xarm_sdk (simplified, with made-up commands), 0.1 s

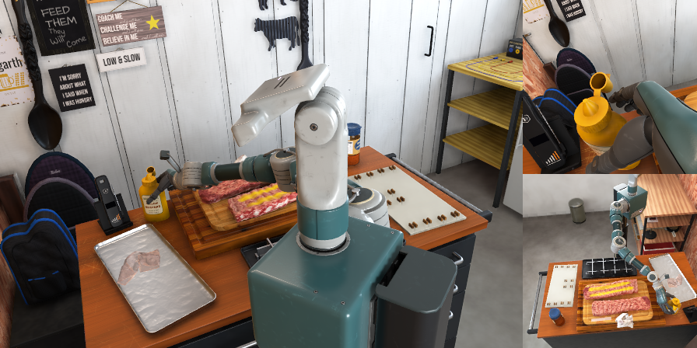R 840 -309 101, 66 46 -60, 57 -82 0, 95, tips 15 -8 124, 21 101 126, 4 102 126, -13 101 122, -27 99 105. Base. Camera -207 476 826, 53 -70 -48, -82 -57 -8
arm.set_servo_cartesian([840.5, -308.7, 101.4, -179.7, -53.1, 34.6])
arm.set_gripper_position(839)
arm.move_thumb(14.8, -8.4, 124.1)
arm.move_index(21.2, 100.8, 125.7)
arm.move_middle(4.2, 102.0, 125.5)
arm.move_ring(-12.7, 101.3, 121.9)
arm.move_little(-27.2, 99.1, 105.1)
base.move(0.0, 0.0, 0.0)

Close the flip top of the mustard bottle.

arm.set_servo_cartesian([839.7, -312.4, 129.0, -180.0, -55.5, 34.5])
arm.set_gripper_position(850)
arm.move_thumb(14.9, -12.0, 123.5)
arm.move_index(21.1, 106.2, 124.8)
arm.move_middle(4.3, 106.1, 125.3)
arm.move_ring(-12.7, 106.5, 121.8)
arm.move_little(-28.3, 104.8, 101.7)
